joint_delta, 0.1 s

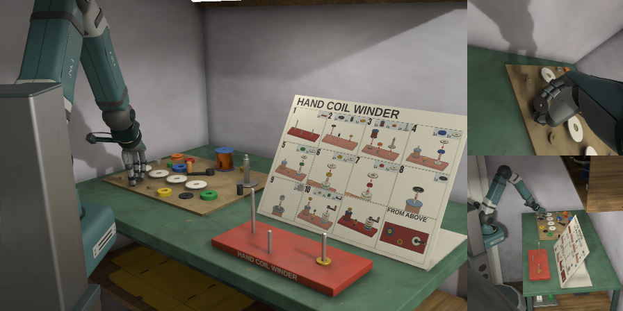R joints 2 26 124 -8 0, 566 -2 23, 1 0 -100, 100 -3 1, 33, tips 15 22 124, 24 70 125, 7 69 125. Torso joints 608. Base. Camera -767 -462 495, 95 13 -29, 13 -99 -4

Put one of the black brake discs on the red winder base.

R500487502510500485t501514497i499493498m500494498 B500500500
